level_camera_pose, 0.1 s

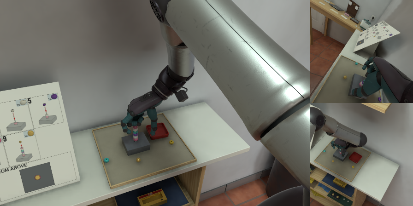R -35 529 591, -7 99 -12, -97 -9 -23, 43, tips 15 4 126, 15 81 114, 6 43 75, -10 40 66, -22 39 59. Camera 630, 1 57 82, 100 -2 0
R491632398493599488403491477043t500500500i500500500m500500500r500500500l500500500

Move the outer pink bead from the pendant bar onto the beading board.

R491630400488598483401488496039t500502495i502490493
